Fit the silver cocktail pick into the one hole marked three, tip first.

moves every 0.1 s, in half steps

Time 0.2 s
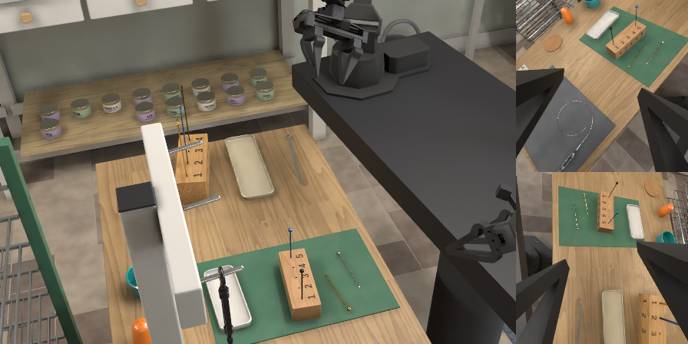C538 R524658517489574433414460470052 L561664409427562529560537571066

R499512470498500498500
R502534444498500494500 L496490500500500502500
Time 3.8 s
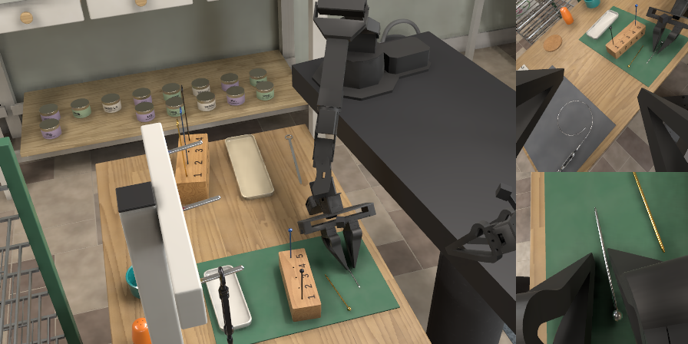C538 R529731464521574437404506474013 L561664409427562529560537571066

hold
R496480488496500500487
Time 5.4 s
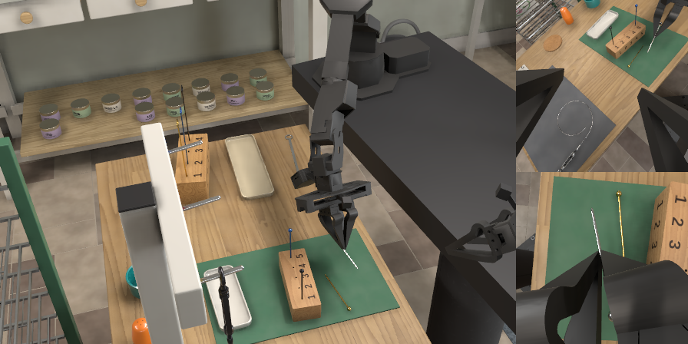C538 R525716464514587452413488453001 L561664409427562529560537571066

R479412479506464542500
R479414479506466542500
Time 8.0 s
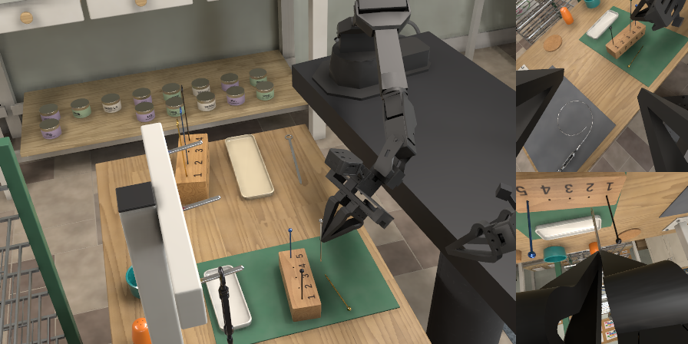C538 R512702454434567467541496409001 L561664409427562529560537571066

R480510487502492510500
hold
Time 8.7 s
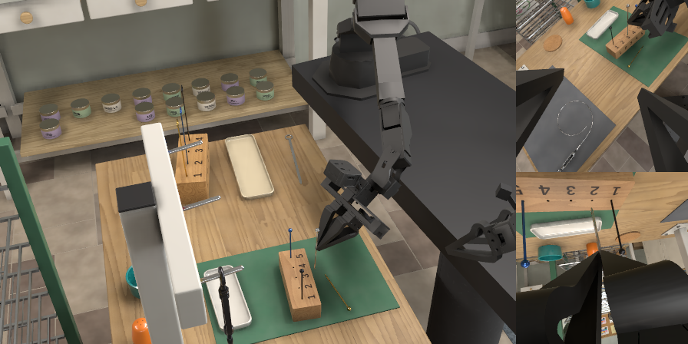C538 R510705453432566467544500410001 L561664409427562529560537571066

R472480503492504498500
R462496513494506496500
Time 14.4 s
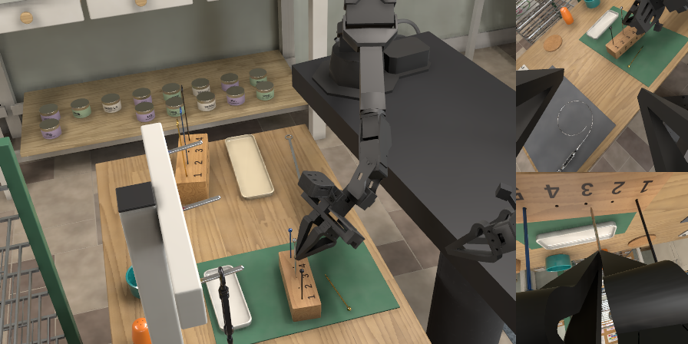C538 R501712455433568469538495408001 L561664409427562529560537571066

R496454492492500502500
R496454492
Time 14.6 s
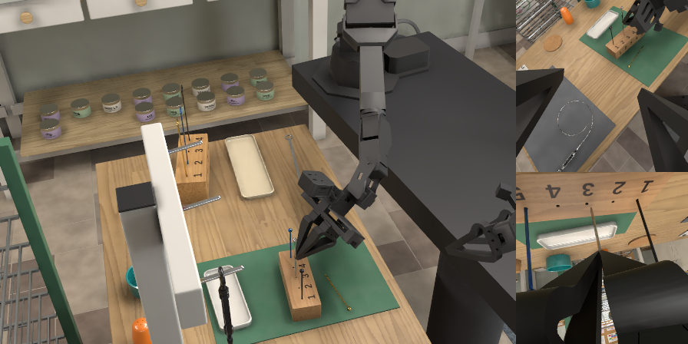C538 R501712456433568469538496408001 L561664409427562529560537571066

hold
hold
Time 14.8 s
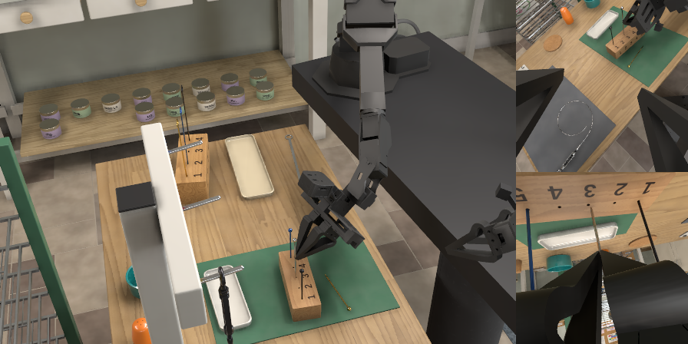C538 R501713456433568469538496408001 L561664409427562529560537571066

hold
R496464492494500502500
R498478496496500502500
R496488500498500502500
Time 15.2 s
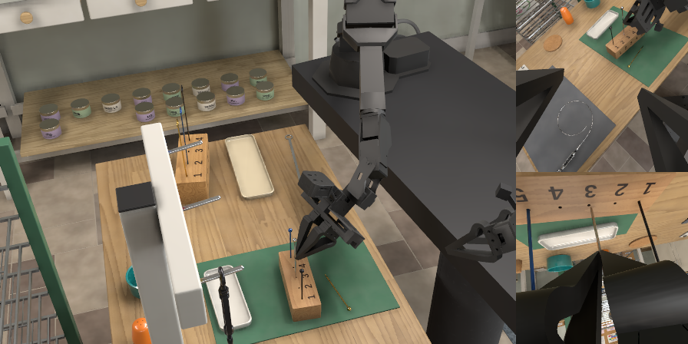C538 R501713456433568469538496408001 L561664409427562529560537571066

R496496500500500502500
R496496500
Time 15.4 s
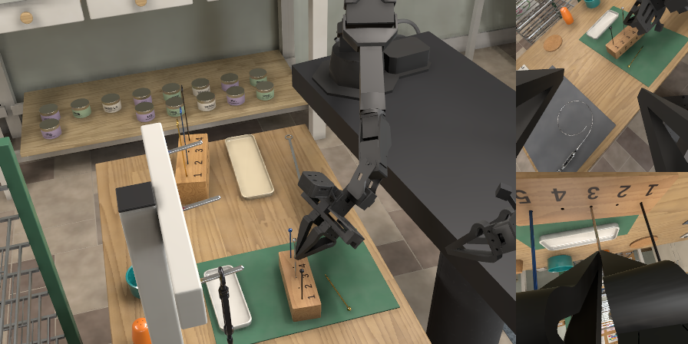C538 R501713456433568470538496408001 L561664409427562529560537571066

hold
hold
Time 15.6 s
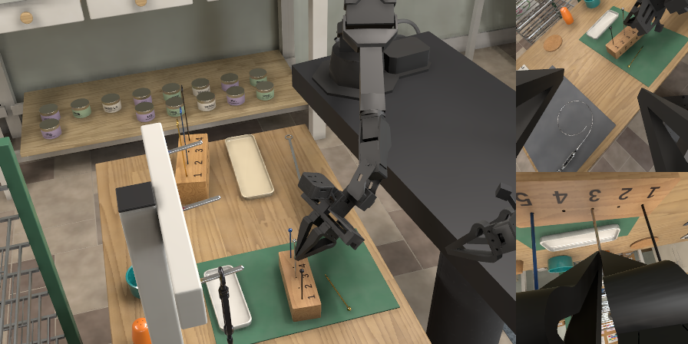C538 R501714456433568470538497408001 L561664409427562529560537571066

hold
R498494496
R498498494
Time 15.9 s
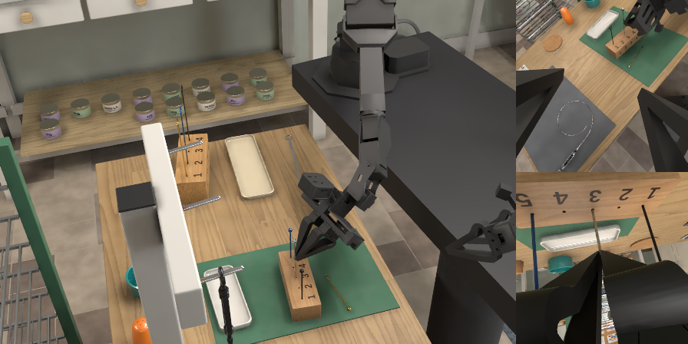C538 R501714457433568470538497408001 L561664409427562529560537571066

R498504492500500500500
R496508490
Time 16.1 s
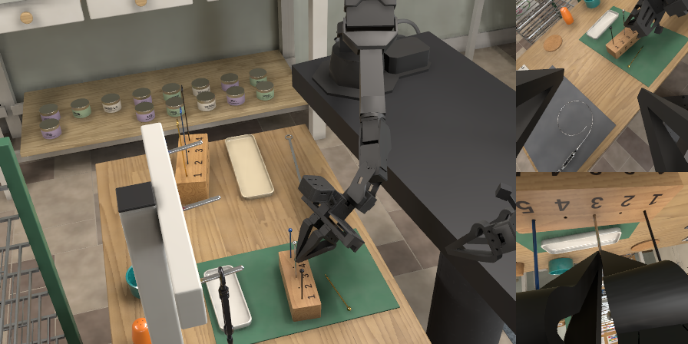C538 R501716457433568471538498408001 L561664409427562529560537571066

R496510488500498500500
R496508488
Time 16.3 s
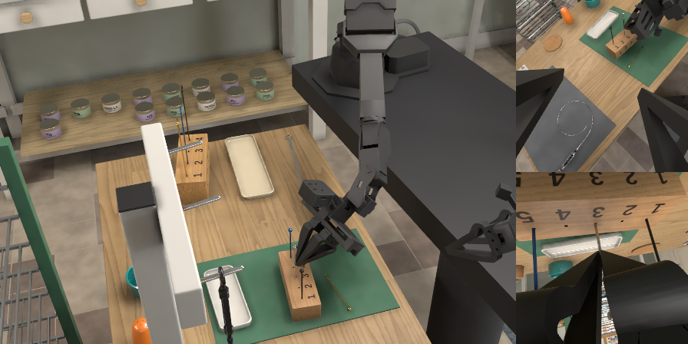C538 R501718456433569471538499408001 L561664409427562529560537571066

R496502488
R496498490498500500500
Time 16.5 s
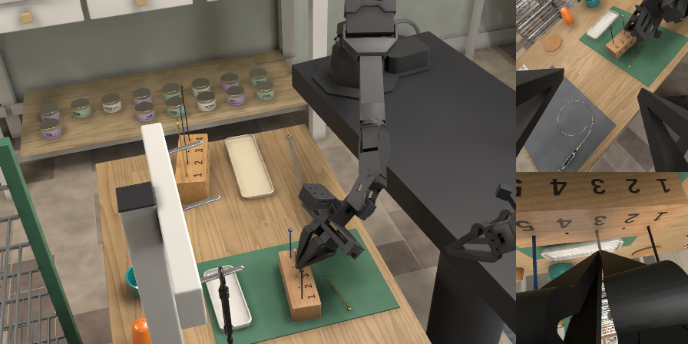C538 R501719456433569471539499408001 L561664409427562529560537571066

hold
hold
R496490492
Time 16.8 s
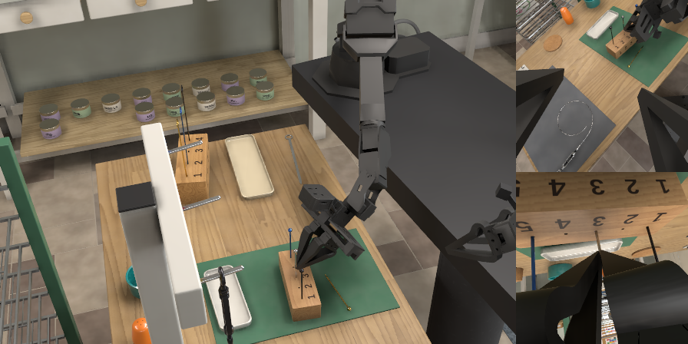C538 R501719456433569471539499408001 L561664409427562529560537571066

hold
R496490492496500502535
hold
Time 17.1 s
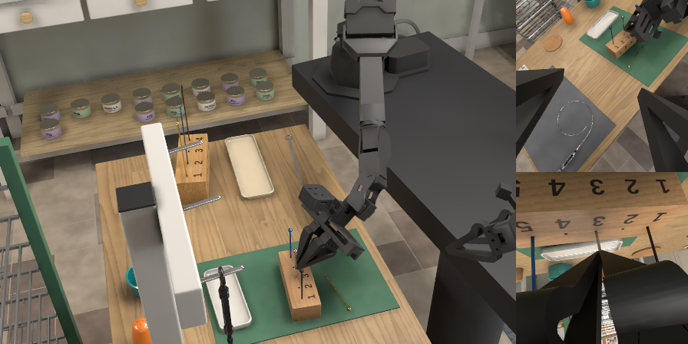C538 R501719456433569472539499408010 L561664409427562529560537571066

hold
R498484490
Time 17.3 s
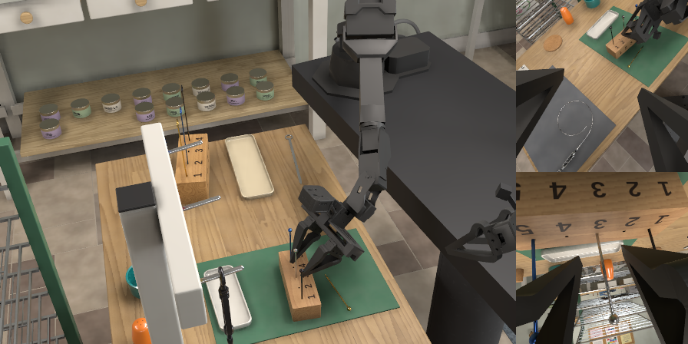C538 R501720456433569472538499408036 L561664409427562529560537571066

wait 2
R500482492
R506478494
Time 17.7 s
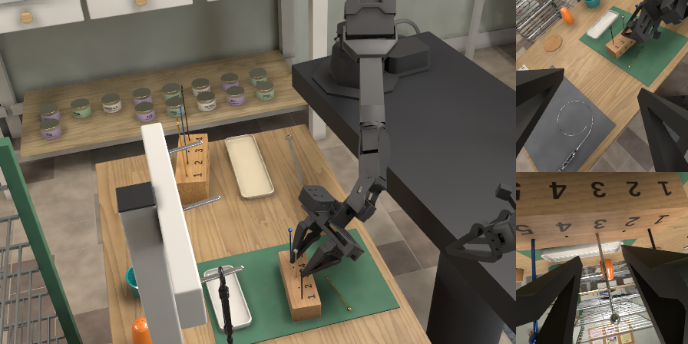C538 R501720456433569472538499408036 L561664409427562529560537571066

R514468497
R528452503
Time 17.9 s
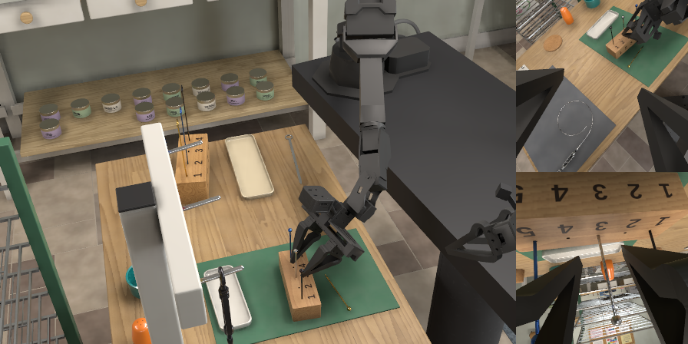C538 R501720457433569472538500408036 L561664409427562529560537571066

R542426508
R556394508
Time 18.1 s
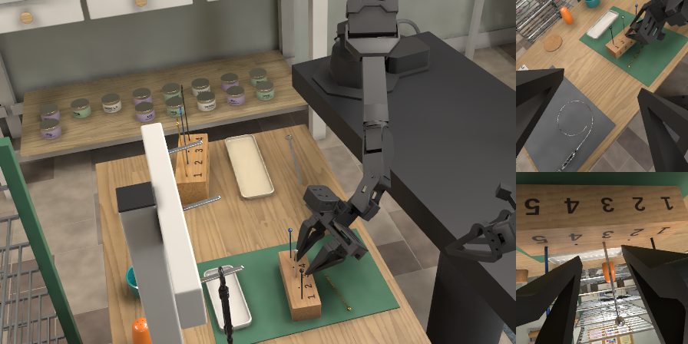C538 R504720459433570473539501408036 L561664409427562529560537571066

R562374510
R564368510
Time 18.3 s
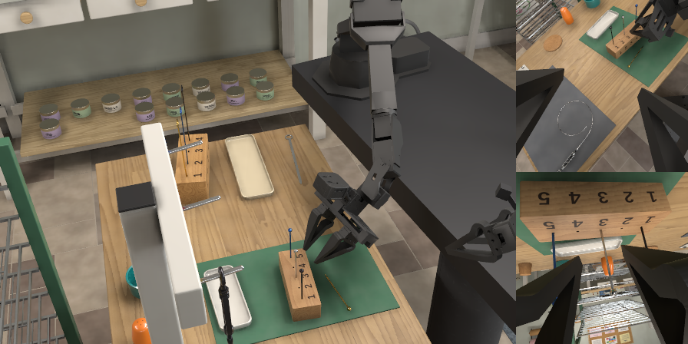C538 R509714460433569473539501408036 L561664409427562529560537571066

R560368510
R554370512
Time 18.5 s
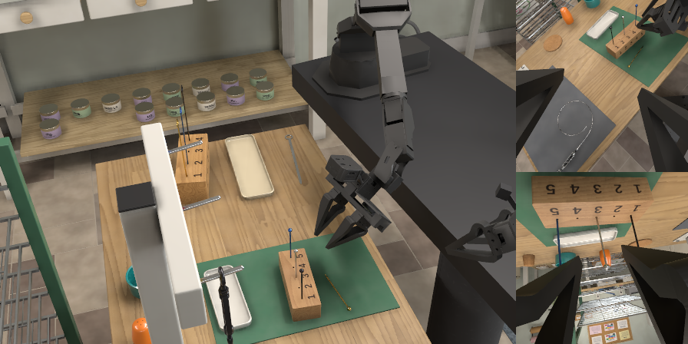C538 R514706462433569472539501408036 L561664409427562529560537571066

R548374512
R538390511
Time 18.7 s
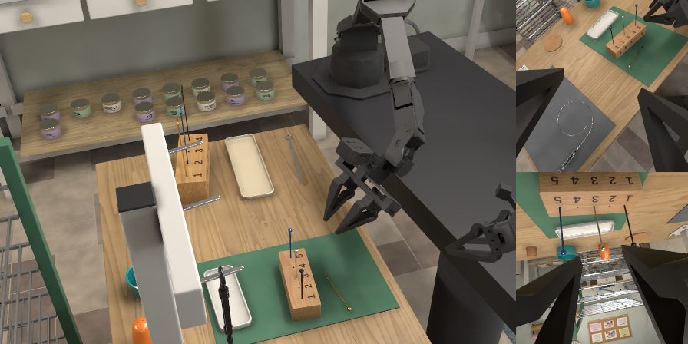C538 R518699463433569472539501408036 L561664409427562529560537571066

R528410507
R516432505
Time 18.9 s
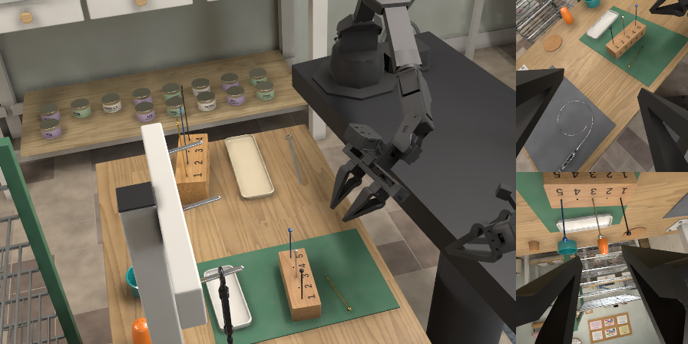C538 R521693464433569472539501408036 L561664409427562529560537571066

hold
R502456498
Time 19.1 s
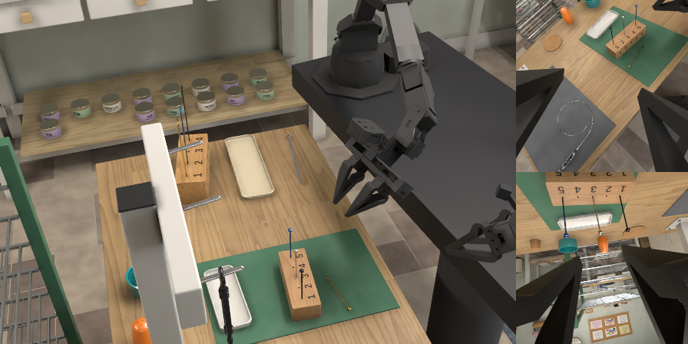C538 R522692464433569472539501408036 L561664409427562529560537571066

hold
R502460496494500500500
hold
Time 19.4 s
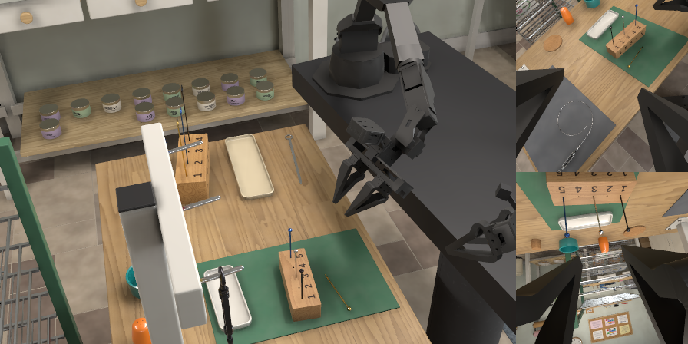C538 R522692465433569473539501408036 L561664409427562529560537571066

hold
hold
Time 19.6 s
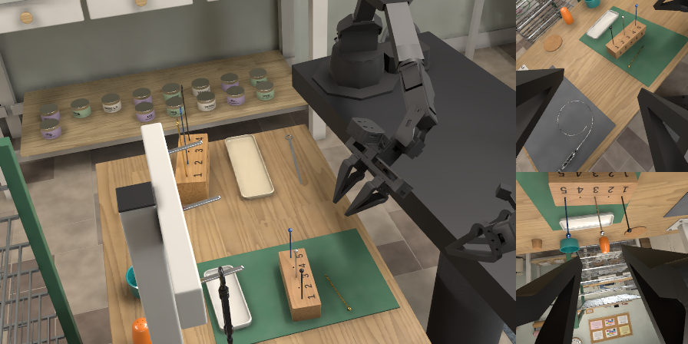C538 R522692465433569473539502408036 L561664409427562529560537571066

R500458492
hold
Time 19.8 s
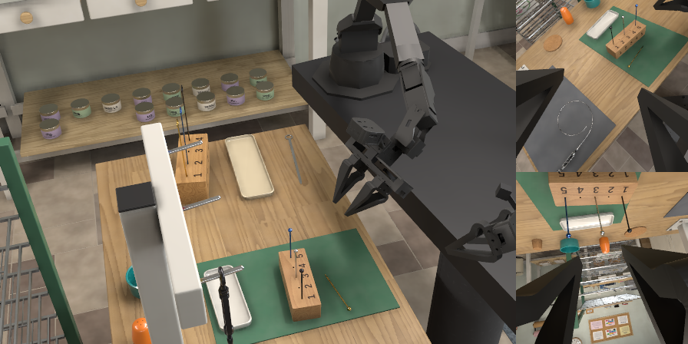C538 R522692465433569473539502408036 L561664409427562529560537571066

hold
hold
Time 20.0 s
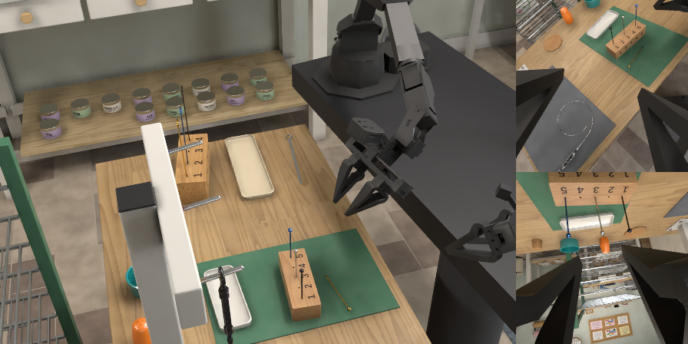C538 R522692465433569473539502408036 L561664409427562529560537571066

hold
hold
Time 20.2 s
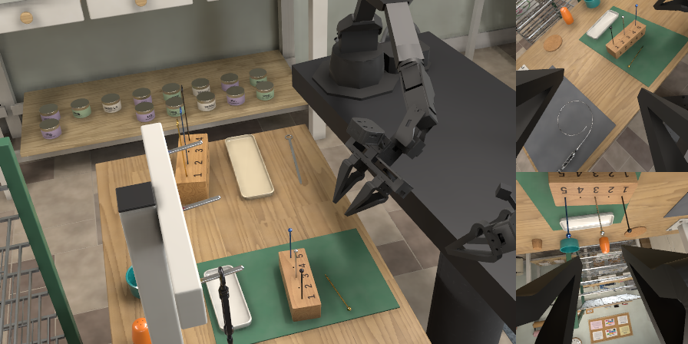C538 R522692465433569473539502408036 L561664409427562529560537571066

done
